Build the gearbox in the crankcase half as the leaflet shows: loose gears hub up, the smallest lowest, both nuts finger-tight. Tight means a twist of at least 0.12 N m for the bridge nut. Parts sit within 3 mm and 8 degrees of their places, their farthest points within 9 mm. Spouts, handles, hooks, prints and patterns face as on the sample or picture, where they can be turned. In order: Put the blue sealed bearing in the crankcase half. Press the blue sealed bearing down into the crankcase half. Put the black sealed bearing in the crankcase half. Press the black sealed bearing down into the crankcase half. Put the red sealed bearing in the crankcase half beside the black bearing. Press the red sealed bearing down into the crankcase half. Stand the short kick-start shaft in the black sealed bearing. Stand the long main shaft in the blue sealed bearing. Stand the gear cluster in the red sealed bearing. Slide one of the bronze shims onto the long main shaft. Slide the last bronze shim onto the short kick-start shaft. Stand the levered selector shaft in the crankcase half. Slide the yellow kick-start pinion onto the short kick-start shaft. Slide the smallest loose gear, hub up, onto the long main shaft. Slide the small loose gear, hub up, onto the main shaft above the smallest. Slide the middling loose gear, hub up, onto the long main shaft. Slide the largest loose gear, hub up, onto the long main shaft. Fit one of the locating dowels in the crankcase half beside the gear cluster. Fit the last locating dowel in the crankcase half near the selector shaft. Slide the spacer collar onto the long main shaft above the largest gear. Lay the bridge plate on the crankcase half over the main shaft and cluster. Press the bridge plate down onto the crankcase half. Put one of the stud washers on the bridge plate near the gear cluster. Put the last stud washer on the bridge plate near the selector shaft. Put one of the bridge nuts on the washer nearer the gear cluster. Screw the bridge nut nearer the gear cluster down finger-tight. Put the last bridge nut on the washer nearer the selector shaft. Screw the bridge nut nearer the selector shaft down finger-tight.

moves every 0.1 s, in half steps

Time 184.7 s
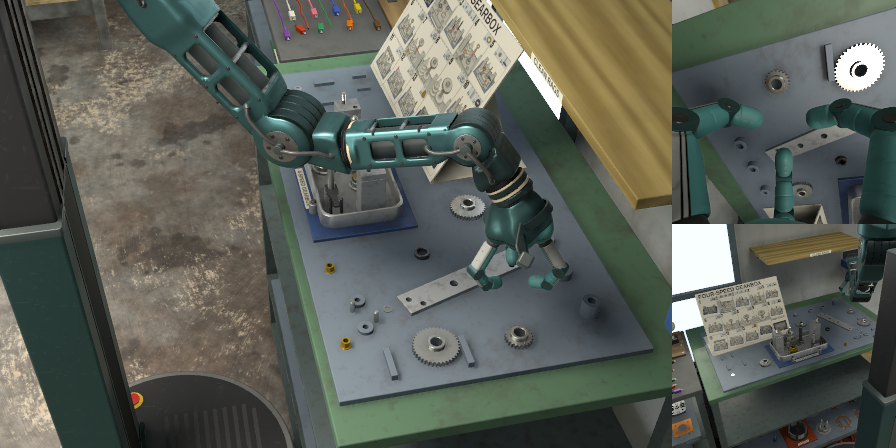C542 R567736485506600498416506554046t500469637i527516636m473516636e487687516

R524542485504498509500
R509532499503500508500
R501514502
R500504503
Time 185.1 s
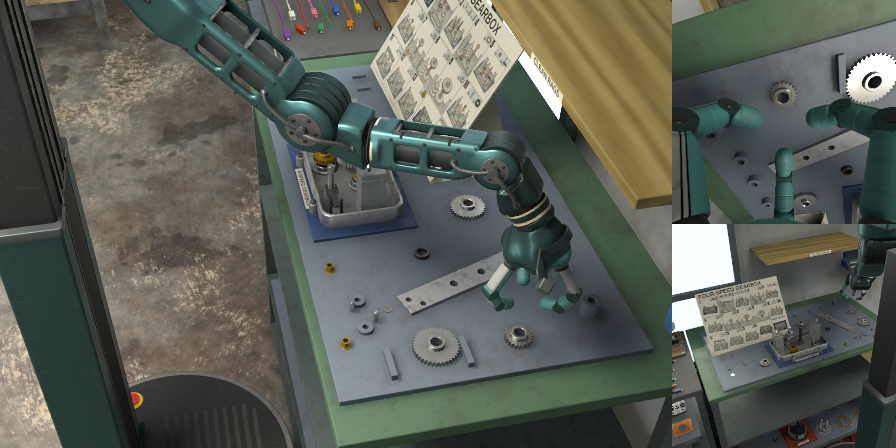C542 R571743483500600500416500554046t500469637i527516636m473516636e493679513

hold
hold
R500504500
R500518500e500516500
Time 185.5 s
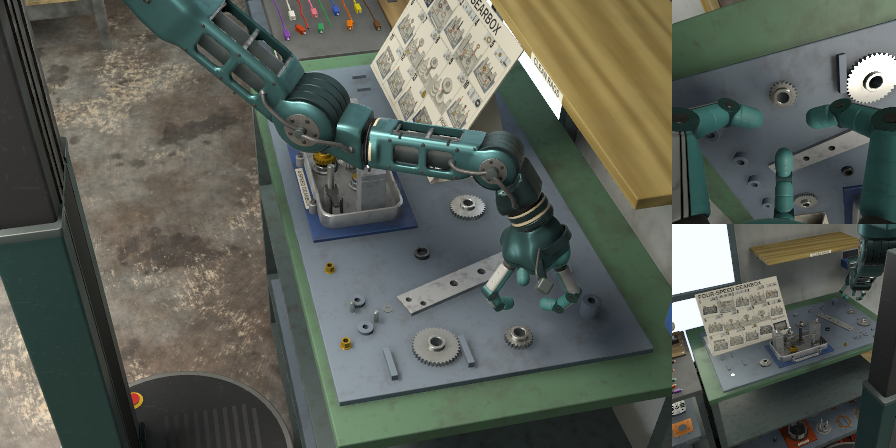C542 R570743483500600500416500554046t500469637i527516636m473516636e493680513

R500534500e502532499
R500546500e502540499
R501546502e502540499
R500542500e500540500
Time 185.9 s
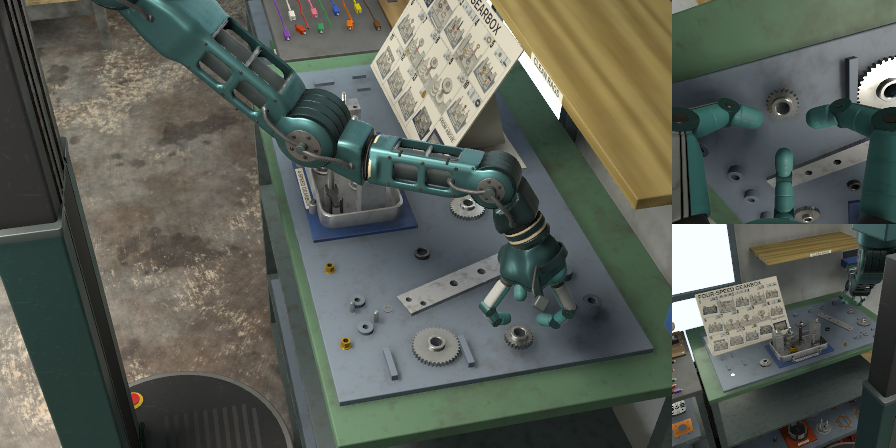C542 R571752483500600500416500554046t500469637i527516636m473516636e493687513

R500534500e500540500
R500522500e500536500
hold
hold
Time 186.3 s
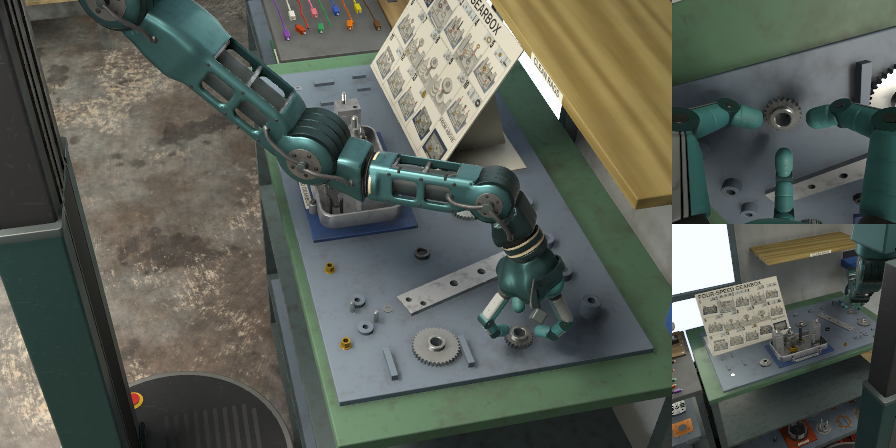C542 R571758483500600500416500554046t500469637i527516636m473516636e493694514

hold
hold
hold
R500514500t500503500i496498500m504498500
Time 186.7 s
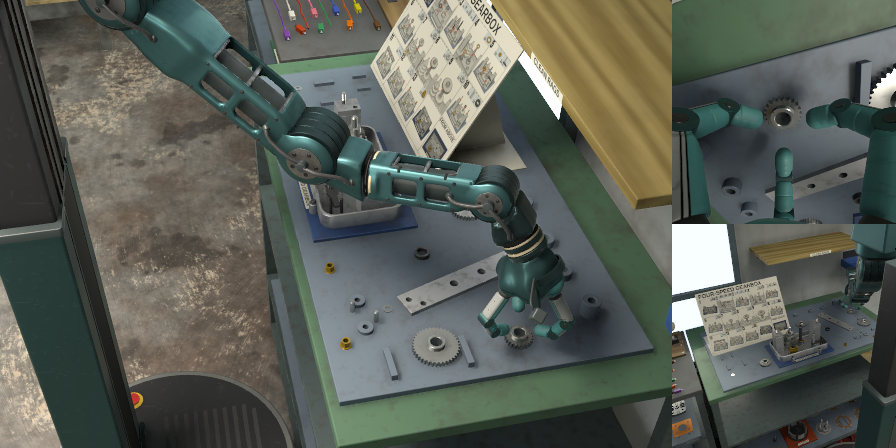C542 R571758483500600500416500554046t500469637i527516636m473516636e493694514

R501526502500498500500
R501526502t500503500i496498500m504498500
R500520500t500505500i496497500m504498500
R500514500i496498500m504498500
